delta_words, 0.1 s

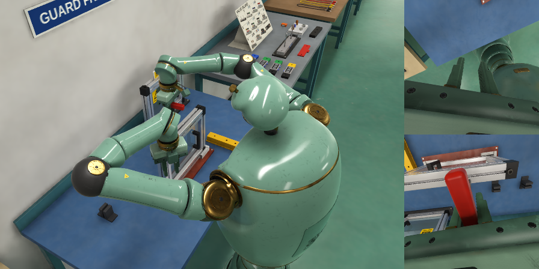R -134 814 1062, -2 100 0, -39 -1 -92, 17. L -111 832 770, 0 100 0, 93 0 38, 28. Base. Camera 1201, 0 66 75, 100 1 0

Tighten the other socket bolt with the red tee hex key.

R right 24 down 1 away 45 cw 9 close 17 L right 0 B500500500
